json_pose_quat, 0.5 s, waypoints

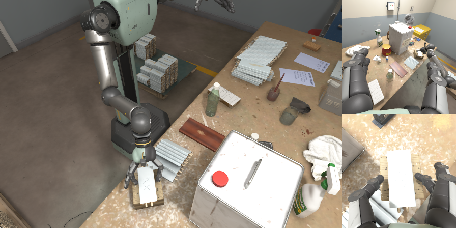R 628 -579 112, 40 -42 -81, -71 -71 2, 70, tips 0 -44 144, 23 83 143, 0 44 146, -23 83 143. L 508 62 525, 62 -69 -36, -72 -69 8, 126, tips 0 76 145, 23 -74 147, 0 -74 147, -23 -103 129. Camera 910 -822 938, -37 53 -76, 81 58 1
{"right": {"position": [0.628, -0.579, 0.112], "rotation": [0.127, 0.881, -0.360, 0.279], "gripper": 0.070, "thumb": [0.000, -0.044, 0.144], "index": [0.023, 0.083, 0.143], "middle": [0.000, 0.044, 0.146], "ring": [-0.023, 0.083, 0.143]}, "left": {"position": [0.508, 0.062, 0.525], "rotation": [0.251, 0.767, -0.304, 0.507], "gripper": 0.126, "thumb": [0.000, 0.076, 0.145], "index": [0.023, -0.074, 0.147], "middle": [0.000, -0.074, 0.147], "ring": [-0.023, -0.103, 0.129]}}

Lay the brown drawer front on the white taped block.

{"right": {"position": [0.636, -0.482, 0.135], "rotation": [0.100, 0.914, -0.273, 0.284], "gripper": 0.111, "thumb": [0.000, -0.066, 0.145], "index": [0.023, 0.102, 0.130], "middle": [0.000, 0.065, 0.147], "ring": [-0.023, 0.102, 0.130]}, "left": {"position": [0.508, 0.063, 0.525], "rotation": [0.250, 0.767, -0.304, 0.507]}}
